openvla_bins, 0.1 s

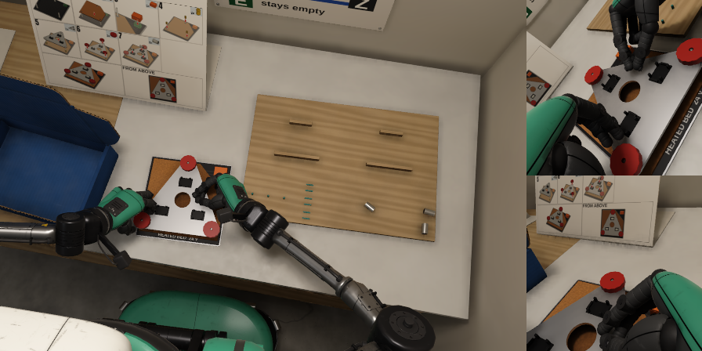R -146 48 1138, -75 22 63, -3 -96 29, 0, tips 15 40 124, 23 50 125, 6 48 122, -10 41 60, -22 41 55. L -277 97 1110, 1 32 95, -59 77 -25, 41, tips 15 -19 125, 24 -75 126, 6 -75 125, -10 -40 66, -21 -39 59. Base. Camera 1146, 0 -31 -95

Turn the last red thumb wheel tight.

128 128 128 128 128 128 0 128 128 128 128 128 128 128 128 128 128 128 128 128 128 128 127 128 129 128 115 88 111 128 128 128 128 128 128 128 128 128 128 128 128 128 128 128 128 128 128
